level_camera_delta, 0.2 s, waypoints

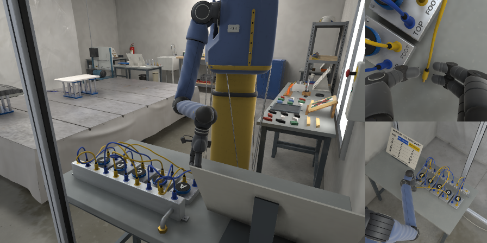R 56 571 926, -14 99 -10, 0 10 100, 24, tips 0 -24 159, 15 22 160, -15 23 160. Base. Camera 605, 0 34 94, 100 0 0

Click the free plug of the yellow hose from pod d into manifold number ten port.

R498517501498500501501t500499500i500500500m500500500 B500500500
